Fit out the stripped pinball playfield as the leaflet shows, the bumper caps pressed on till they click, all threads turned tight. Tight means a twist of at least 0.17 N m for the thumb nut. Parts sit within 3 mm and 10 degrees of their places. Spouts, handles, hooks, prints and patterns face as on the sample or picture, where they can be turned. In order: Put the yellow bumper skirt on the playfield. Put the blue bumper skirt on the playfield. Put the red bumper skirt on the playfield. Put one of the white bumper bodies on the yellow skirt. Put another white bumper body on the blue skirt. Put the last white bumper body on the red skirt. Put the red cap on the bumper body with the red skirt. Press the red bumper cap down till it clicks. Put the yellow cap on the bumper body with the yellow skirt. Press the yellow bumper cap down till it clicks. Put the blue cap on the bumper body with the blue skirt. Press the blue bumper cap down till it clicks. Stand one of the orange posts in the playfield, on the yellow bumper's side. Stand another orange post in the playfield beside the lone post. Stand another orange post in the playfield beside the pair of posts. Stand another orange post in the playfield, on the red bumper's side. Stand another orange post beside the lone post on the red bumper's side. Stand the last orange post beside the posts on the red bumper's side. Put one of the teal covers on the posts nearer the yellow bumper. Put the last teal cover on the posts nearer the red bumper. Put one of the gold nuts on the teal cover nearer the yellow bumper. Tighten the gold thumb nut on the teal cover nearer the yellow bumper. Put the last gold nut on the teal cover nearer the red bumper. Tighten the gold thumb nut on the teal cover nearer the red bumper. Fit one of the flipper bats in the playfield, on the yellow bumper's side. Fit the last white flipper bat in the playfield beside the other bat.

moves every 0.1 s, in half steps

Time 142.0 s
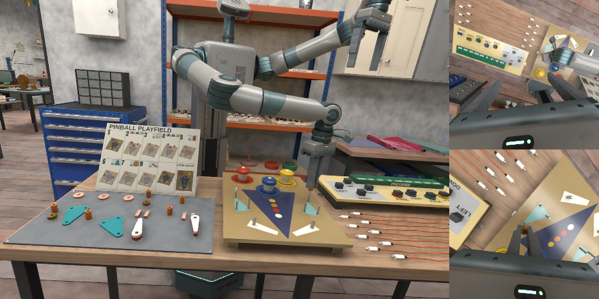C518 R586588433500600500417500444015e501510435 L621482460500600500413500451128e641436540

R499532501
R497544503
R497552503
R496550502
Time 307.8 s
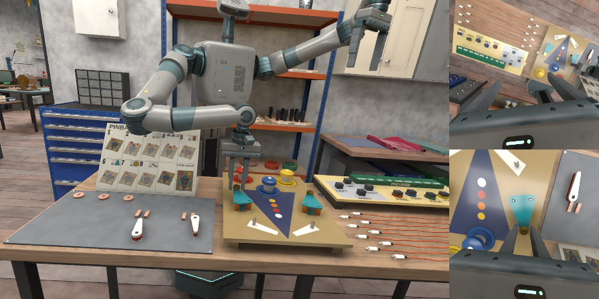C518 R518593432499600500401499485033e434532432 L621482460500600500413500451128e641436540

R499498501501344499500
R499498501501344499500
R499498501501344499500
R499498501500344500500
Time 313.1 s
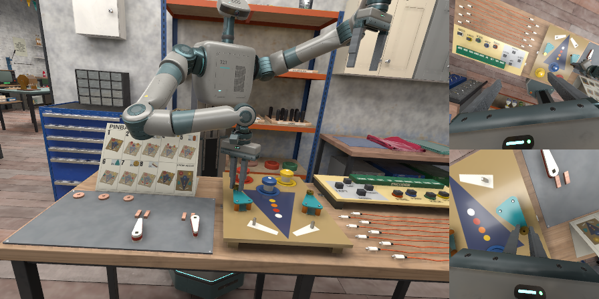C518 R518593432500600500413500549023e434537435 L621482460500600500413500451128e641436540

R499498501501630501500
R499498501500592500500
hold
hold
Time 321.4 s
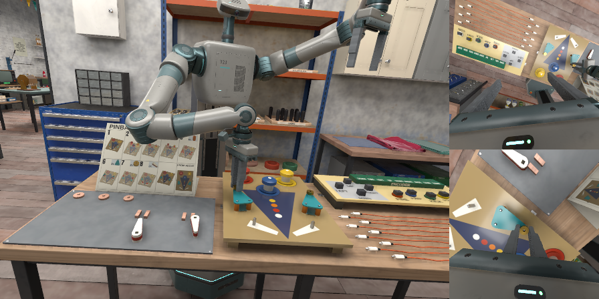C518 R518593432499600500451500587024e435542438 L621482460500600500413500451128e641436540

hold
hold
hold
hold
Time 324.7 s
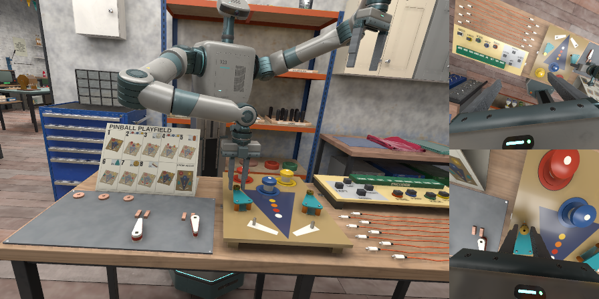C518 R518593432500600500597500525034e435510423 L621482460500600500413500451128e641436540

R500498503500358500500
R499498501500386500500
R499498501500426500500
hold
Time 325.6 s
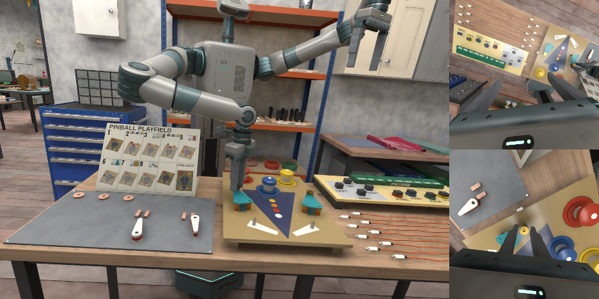C518 R518593432500600500557500582034e436506422 L621482460500600500413500451128e641436540

hold
hold
hold
R499498501500520500500
R499498501500554500500
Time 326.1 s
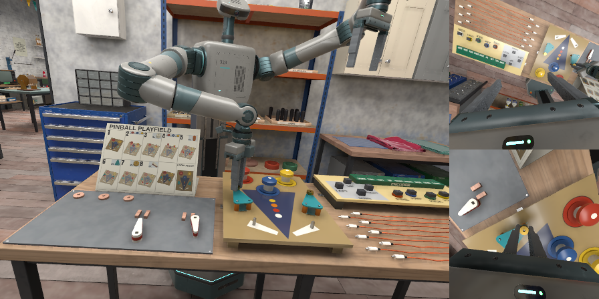C518 R518593432500600500558500581022e436506422 L621482460500600500413500451128e641436540

R499498501500594500500
R499498501500624500500
R499498501500642500500
R499498501499650501500
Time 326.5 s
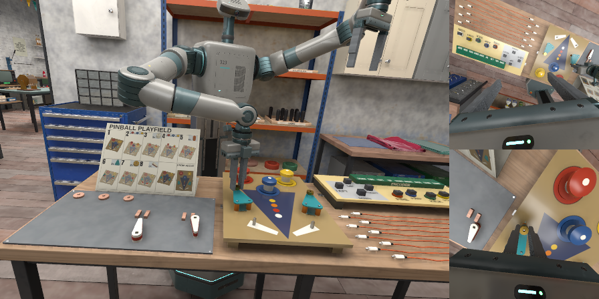C518 R518593432500600500588500547022e435510423 L621482460500600500413500451128e641436540

R499498501499654501500e500528508
R499498501499656501500
R499498501499656501500
R499498501499656501500
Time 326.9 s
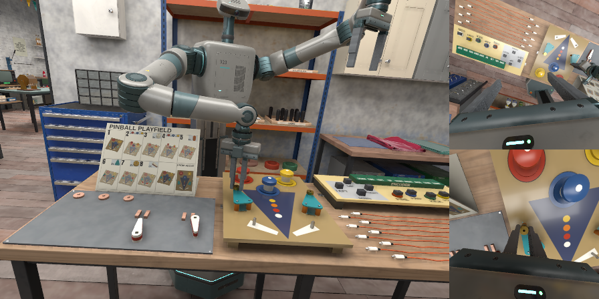C518 R518593432500600500591500458022e434514425 L621482460500600500413500451128e641436540

R499496501499656501500
R499496501499656501500
R499496501500656503500e505528510
R499496501500656503500
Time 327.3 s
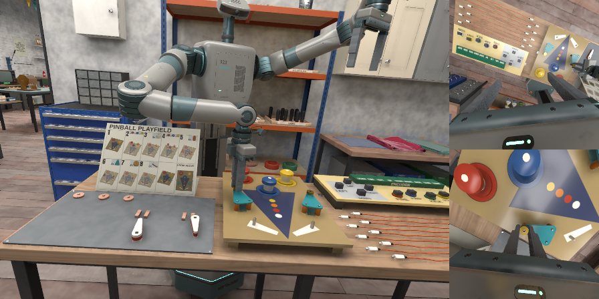C518 R518593432500600500530500405022e433520427 L621482460500600500413500451128e641436540

R497496503500656503500
R497496503500656503500
R497496503500656503500
R497496503500656503500
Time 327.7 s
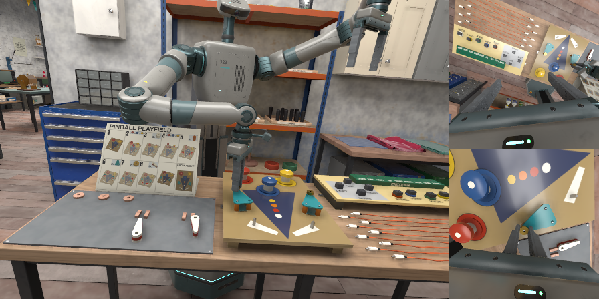C518 R518593432500600500459500409022e433525429 L621482460500600500413500451128e641436540

R497496503501656501500
R497496503501656501500
R497496503501656501500
R497496503501656501500
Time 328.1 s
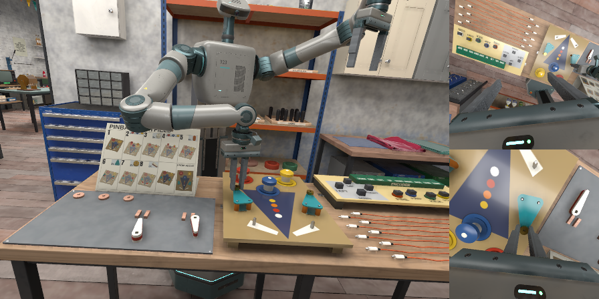C518 R518593432500600500402500478022e433531432 L621482460500600500413500451128e641436540

R499496501501656501500e508536518
R499496501501656501500
R499496501500650500500
R499496501500642500500
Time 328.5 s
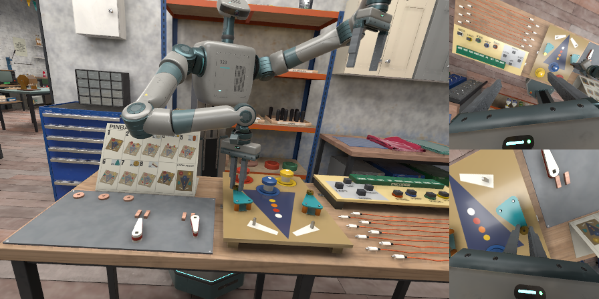C518 R518593432500600500418500557022e434537435 L621482460500600500413500451128e641436540

R499496501500614500500
R499496501500572500500
R499496501500536500500
hold
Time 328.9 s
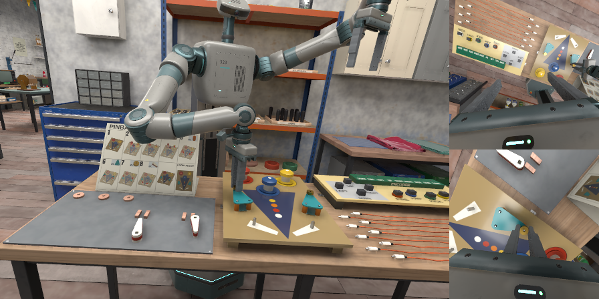C518 R518593432500600500454500589022e434541438 L621482460500600500413500451128e641436540

hold
hold
hold
R499496501500500500511
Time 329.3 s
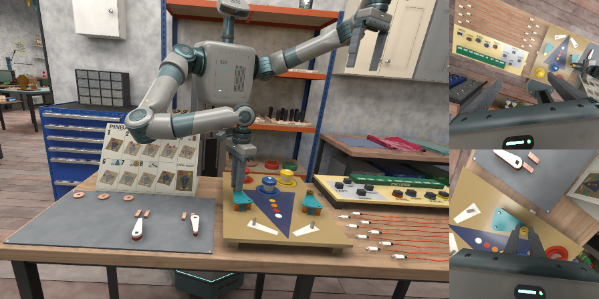C518 R518593432500600500456500590022e434542438 L621482460500600500413500451128e641436540

hold
hold
hold
R497498503500480500500
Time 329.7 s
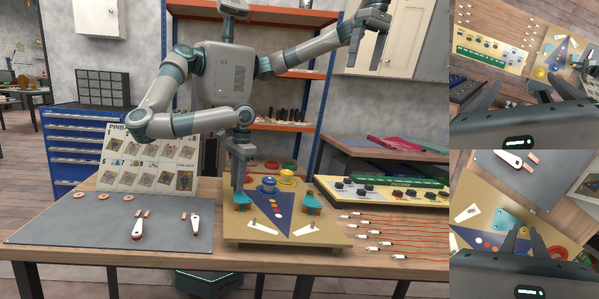C518 R518593432500600500456500590033e435541438 L621482460500600500413500451128e641436540

R499498501500444500500
R499498501500406500500
R500498503500376500500
R500498503500358500500
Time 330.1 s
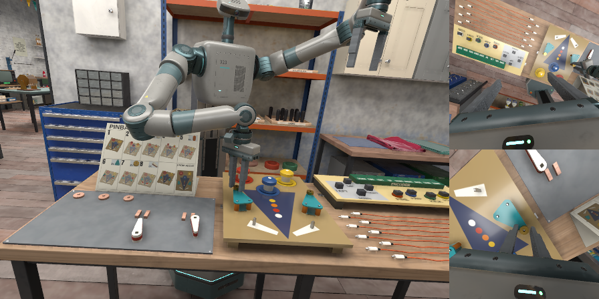C518 R518593432500600501425500566033e434538436 L621482460500600500413500451128e641436540

R500498503499350499500
R499498501499346499500
R499498501501344499500
R499498501500344500500
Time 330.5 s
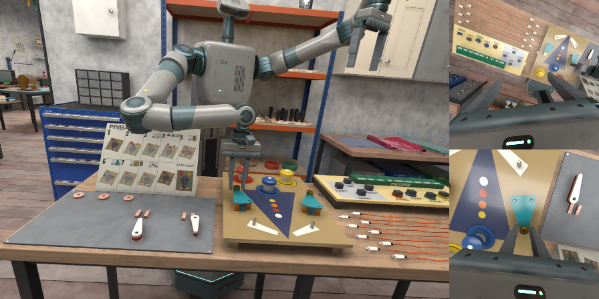C518 R518593432500600500400500492033e433532432 L621482460500600500413500451128e641436540

R499498501500344500500
R499498501500344497500
R497498503501344499500e499456480
R499498501501344499500
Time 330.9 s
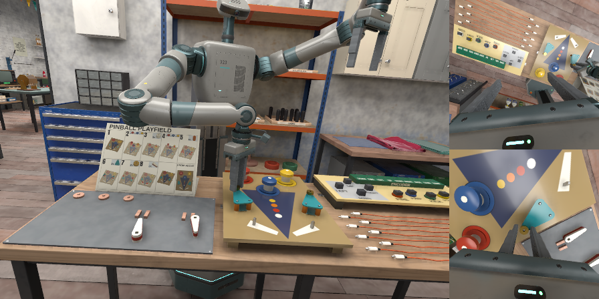C518 R518593432500600500448500415033e433525429 L621482460500600500413500451128e641436540

R500498503500344500500
R499498501500344500500
R500498503500344500500
R499498501500344497500
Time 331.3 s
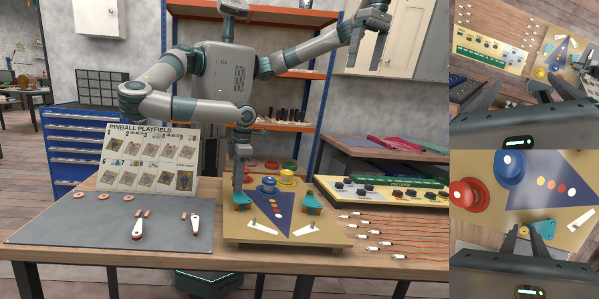C518 R518593432500600500528500404033e433519426 L621482460500600500413500451128e641436540

R499498501501344499500
R499498501501344499500
R497498503500344500500
R499496501499344499500
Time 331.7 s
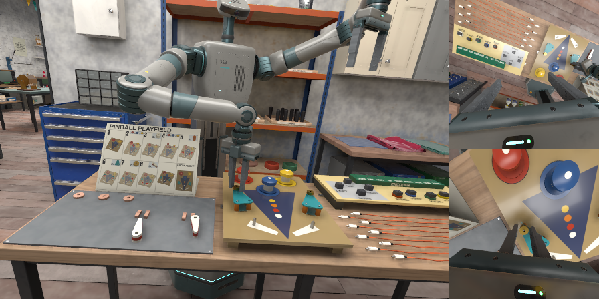C518 R518593432500600501584500446033e434515425 L621482460500600500413500451128e641436540

R499498501499344499500e511466488
R499498501500344500500
R499498501500344500500
R499498501500350500500
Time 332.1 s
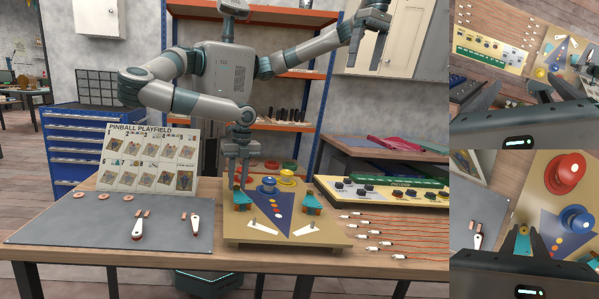C518 R518593432500600501593500536033e435510423 L621482460500600500413500451128e641436540

R499498501500358500500
R499498501500386500500
R500498503500426500500
hold
